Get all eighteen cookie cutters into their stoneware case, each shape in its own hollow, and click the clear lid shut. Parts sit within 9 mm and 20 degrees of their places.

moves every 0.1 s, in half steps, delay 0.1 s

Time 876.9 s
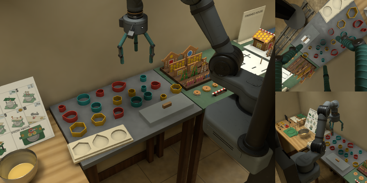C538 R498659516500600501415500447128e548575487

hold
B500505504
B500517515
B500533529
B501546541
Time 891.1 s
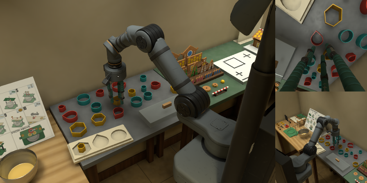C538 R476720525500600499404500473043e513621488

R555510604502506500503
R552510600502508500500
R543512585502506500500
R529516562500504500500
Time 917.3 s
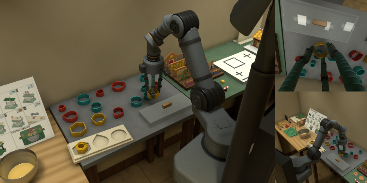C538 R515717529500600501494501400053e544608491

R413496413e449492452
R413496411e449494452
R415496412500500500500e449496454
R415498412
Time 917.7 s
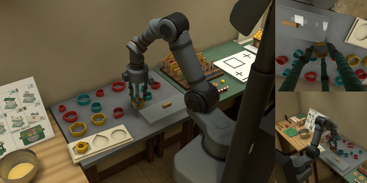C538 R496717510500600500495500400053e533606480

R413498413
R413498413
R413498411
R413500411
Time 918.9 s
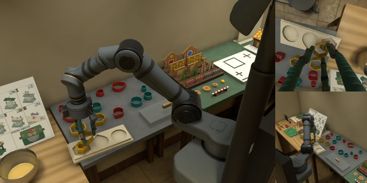C538 R440718452501600501495501400053e491618446

R480508481
hold
hold
R500498500
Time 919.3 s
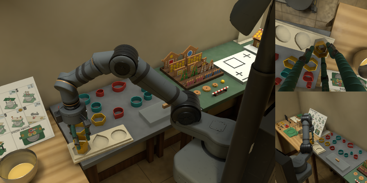C538 R437719450501600501495501400053e489620445

hold
R498504502
R500510502
R500514502
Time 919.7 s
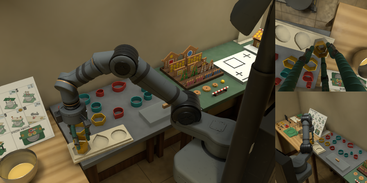C538 R437720450500600501495501400053e489620445

R500518500
R500522500
R500524500
R500522502
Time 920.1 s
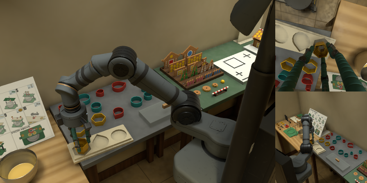C538 R437724450500600501495501400053e488621445

R500520502
R502514500
R500508500500502500508
hold
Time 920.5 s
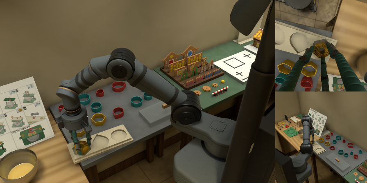C538 R437728450500600500495501400053e487623445

hold
hold
hold
R500492500
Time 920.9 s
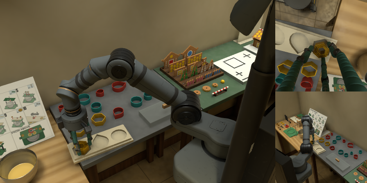C538 R437728450500600501494501400061e487623445

R500482500
R500474500
R501470504500498500500
R507472524500494500500
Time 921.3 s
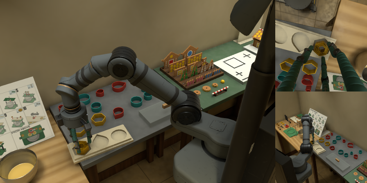C538 R437724450500600501495501400061e488622445

R513476552500492500504
R524484585500488500500
R530492607498482500506
R532500616498480500500
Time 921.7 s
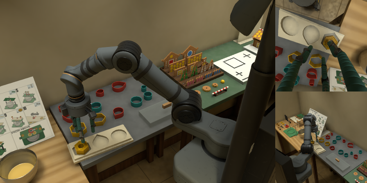C538 R442719467500600500505500400068e493619455

R530506615500482500500
R531512611500482500500
R528516603500482500500
R520520578500488500500
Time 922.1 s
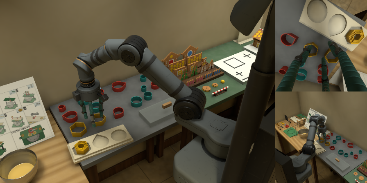C538 R447721488500600500517500401068e496622466

R512520550502492500500
R505514522
hold
hold
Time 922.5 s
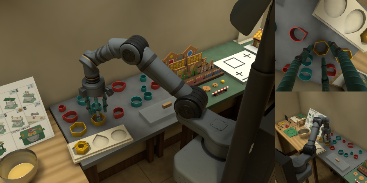C538 R450724498500600500522500402068e497625474

hold
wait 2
R498500498
hold
hold
